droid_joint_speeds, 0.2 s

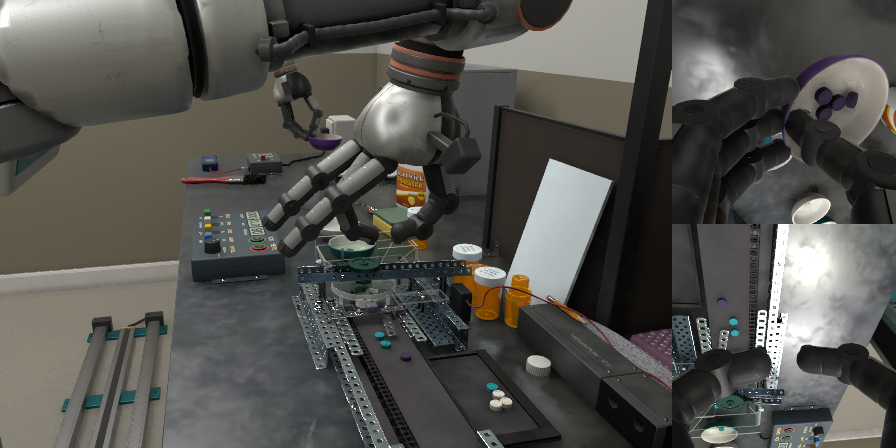R joints 90 67 -82 80 -81 105 5, 518 -452 196, -15 14 -98, -97 -19 12, 14, tips 0 -16 129, 23 102 129, 0 15 131, -23 102 129. L joints 107 68 -113 89 -81 64 -4, 602 426 149, 30 -14 -94, 87 -36 33, 0, tips 0 9 145, 23 -1 144, 0 -6 146, -23 -1 145. Torso joints 605. Camera 366 -923 381, 21 92 -32, 98 -22 0

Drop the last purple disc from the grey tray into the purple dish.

[0.00, 0.00, 0.00, 0.00, 0.00, 0.00, 0.00, 0.89, 0.000, 0.000, 0.000, 0.000, 0.000, 0.000, 0.000, 0.000, 0.000, 0.000, 0.000, 0.000, -0.18, -0.05, 0.06, -0.67, 0.10, -0.02, -0.27, 1.00, 0.000, 0.000, 0.000, 0.000, 0.000, 0.000, 0.000, 0.000, 0.000, 0.000, 0.000, 0.000, 0.000]
